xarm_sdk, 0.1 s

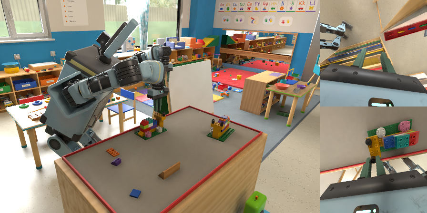R 436 -55 118, 1 0 -100, -62 -78 0, 14. L 421 372 165, 0 0 -100, 93 38 0, 42. Base. Camera 595 -1167 598, -12 92 -38, 99 14 2
right.set_servo_cartesian([435.6, -54.6, 117.8, -179.8, -0.2, -38.4])
right.set_gripper_position(111)
left.set_servo_cartesian([420.7, 371.6, 165.3, 179.9, 0.3, 112.2])
left.set_gripper_position(328)
base.move(0.0, 0.0, 0.0)

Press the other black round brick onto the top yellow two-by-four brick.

right.set_servo_cartesian([435.7, -54.5, 114.1, -179.8, -0.2, -38.4])
right.set_gripper_position(3)
left.set_servo_cartesian([420.7, 371.7, 165.2, 179.9, 0.3, 112.2])
base.move(0.0, 0.2, 0.0)
